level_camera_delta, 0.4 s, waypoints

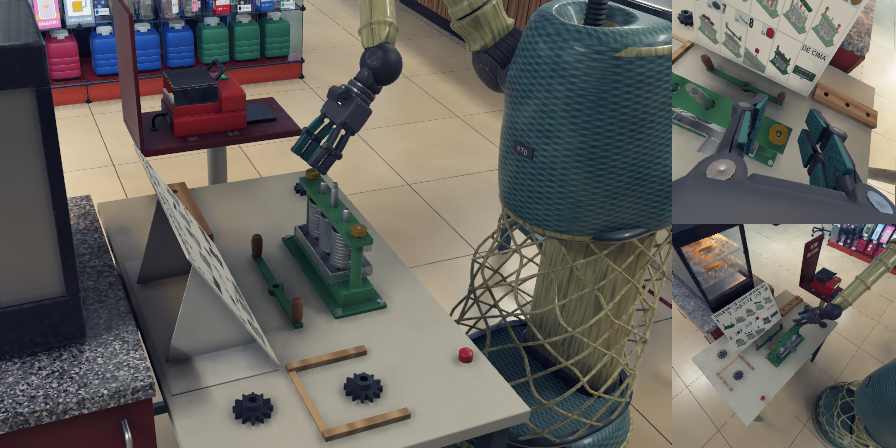R -19 756 1526, -57 73 -36, -55 -1 84, 52. Base. Camera 969, 2 51 86, 100 -4 0

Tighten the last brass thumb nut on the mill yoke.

R502493500511450488500 B500500500
